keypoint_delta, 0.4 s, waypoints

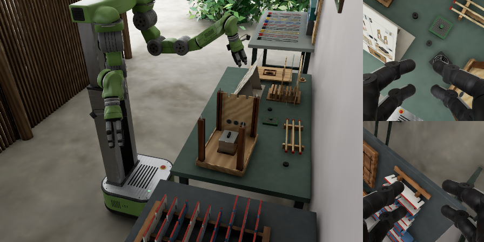R -282 732 1003, 9 82 -57, -13 57 81, 46, tips 18 -31 147, 18 31 147, -18 31 147, -18 -31 147. L 315 704 1713, 33 94 7, 20 0 -98, 20, tips 18 18 147, 18 -18 147, -18 -18 147, -18 18 147. Base. Camera 1085, -2 54 84, 100 4 0

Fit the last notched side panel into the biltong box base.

R500500500500502504501497497t500500500i500500500m500500500r500500500 L517487560506499515486499518t500500500i500500500m500500500r500500500 B500500500
